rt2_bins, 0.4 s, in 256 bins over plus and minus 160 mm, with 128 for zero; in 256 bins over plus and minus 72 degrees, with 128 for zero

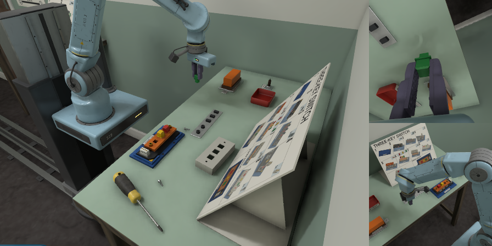R 454 197 129, 0 0 -100, -97 23 0, 15. Camera 856 -500 513, -44 67 -61, 84 54 -2

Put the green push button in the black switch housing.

0 134 56 135 128 128 135 214
